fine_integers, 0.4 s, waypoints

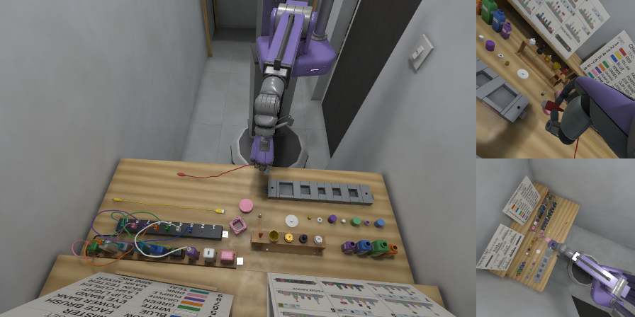R 620 -194 164, -3 -7 -100, 99 -13 -2, 0, tips 18 34 104, 19 61 105, 7 32 70, -8 29 64, -17 31 56. Base. Camera 1051 -312 891, -55 3 -83, 9 100 -2
62027,-19374,16428,23315,20524,-1017,0,1767,3401,10398,1877,6126,10451,656,3210,7017,-791,2872,6421,-1715,3111,5629,0,0,0

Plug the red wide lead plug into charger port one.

64277,-17967,25483,20584,17726,-6094,0,1865,4302,9888,2057,5106,9921,650,3150,7077,-806,2916,6310,-1671,3118,5696,-1,-2,0
